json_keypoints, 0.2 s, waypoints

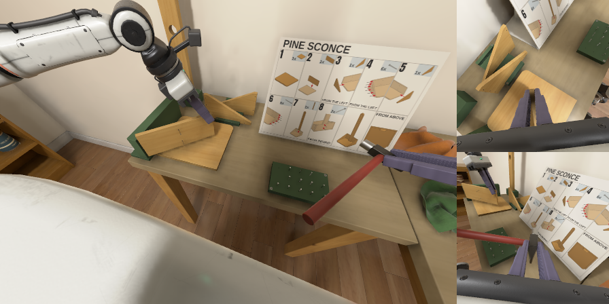R 453 -253 138, 51 70 -50, 81 -59 0, 21. L 476 215 106, 30 -31 -90, -72 -70 0, 10. Base. Head 20 52. Camera 141 25 416, 58 21 -79, 34 -94 0
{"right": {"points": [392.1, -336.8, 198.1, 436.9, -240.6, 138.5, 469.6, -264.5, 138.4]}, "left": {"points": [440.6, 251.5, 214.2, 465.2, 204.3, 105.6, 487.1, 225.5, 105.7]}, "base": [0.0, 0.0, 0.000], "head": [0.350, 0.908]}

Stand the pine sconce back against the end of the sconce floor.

{"right": {"points": [392.1, -336.5, 199.1, 444.9, -246.0, 139.8, 461.2, -257.9, 139.6]}, "left": {"points": [419.3, 227.8, 213.5, 434.5, 178.5, 104.7, 452.6, 188.2, 104.7]}, "base": [-0.1, 0.2, 0.000], "head": [0.348, 0.908]}
